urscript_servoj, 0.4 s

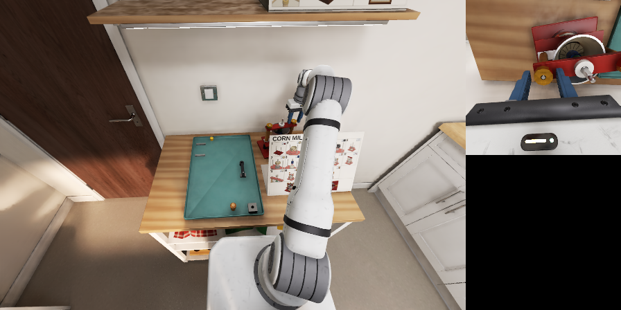R joints 17 52 63 0 65 155, 720 -202 1057, 0 0 -100, -14 99 0, 42. Torso joints 610. Base. Head -2 50. Camera 1 147 1638, 65 -2 -76, -4 -100 0
servoj([0.2960, 0.9011, 1.0969, -0.0038, 1.1419, 2.7030])
rq_move(157)
set_torso([0.610])
set_base([0.000, 0.000, 0.0000])
set_head([-0.0372, 0.8671])

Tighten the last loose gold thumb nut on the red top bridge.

servoj([0.2965, 0.8980, 1.1021, -0.0022, 1.1378, 1.8802])
set_base([0.000, 0.000, -0.0004])
